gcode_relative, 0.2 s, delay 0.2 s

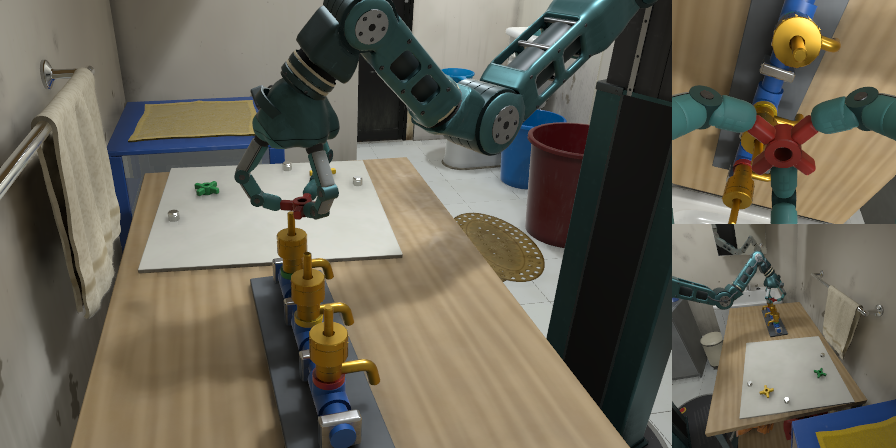R 650 3 174, 0 0 -100, -88 48 0, 39, tips 0 -28 137, 24 14 136, -24 14 135. Base. Camera 968 602 504, -47 -75 -46, -85 53 0

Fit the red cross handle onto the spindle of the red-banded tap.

G91 G1 X18.4 Y45.6 Z4.7 A0.1 B0.1 C7.0 S24.7
M100 (thumb) 0.0 0.4 -0.9
M100 (index) 1.2 0.5 1.0
M100 (middle) -0.8 -1.1 0.3
